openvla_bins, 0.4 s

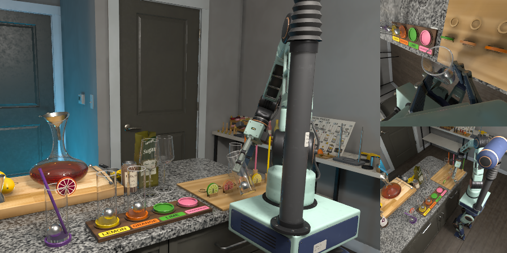R 187 159 1200, -42 89 -16, 35 33 88, 58. Base. Camera 1397, 2 -99 -16

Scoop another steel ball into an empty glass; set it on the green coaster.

82 126 117 151 84 183 89 128 128 128
